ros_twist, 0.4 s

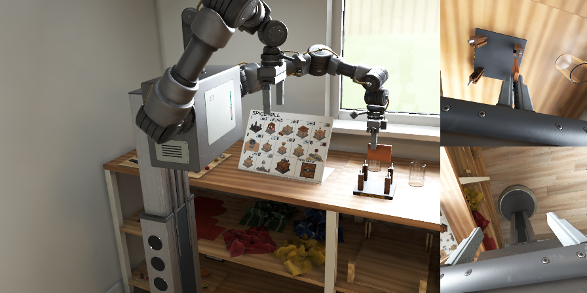R 316 -18 469, 0 0 -100, 0 -100 0, 110. L 562 531 175, 0 0 -100, 6 100 0, 5. Base. Camera 681 -1148 755, -41 85 -33, 91 42 -6

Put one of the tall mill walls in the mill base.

right_twist: {linear: {x: 0.000, y: 0.000, z: 0.000}, angular: {x: 0.00, y: 0.00, z: 0.00}}
right_gripper: {position: 0.110}
left_twist: {linear: {x: -0.002, y: 0.005, z: -0.046}, angular: {x: 0.00, y: 0.00, z: 0.00}}
left_gripper: {position: 0.000}
cmd_vel: {linear: {x: 0.000, y: 0.000}, angular: {z: 0.000}}
